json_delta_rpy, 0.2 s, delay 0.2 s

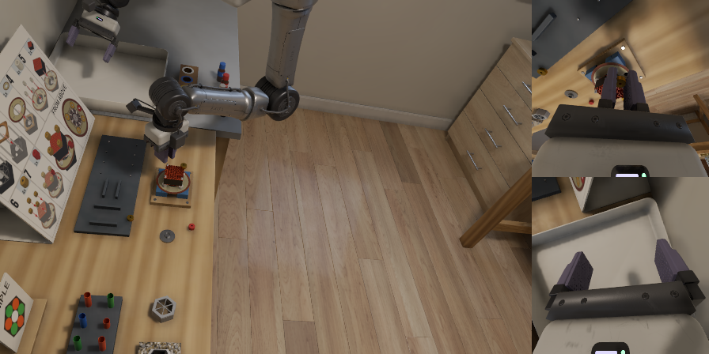R 145 -257 927, 72 12 -68, 33 -92 19, 94. L 300 135 889, 0 0 -100, -98 18 0, 14. Base. Camera 930 567 1657, -68 -18 -71, -47 85 23

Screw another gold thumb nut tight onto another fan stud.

{"left": {"position": {"x": 13.6, "y": 12.2, "z": 2.4}, "rotation": {"roll": 0.2, "pitch": 0.0, "yaw": 16.7}, "grip": 0.10}}
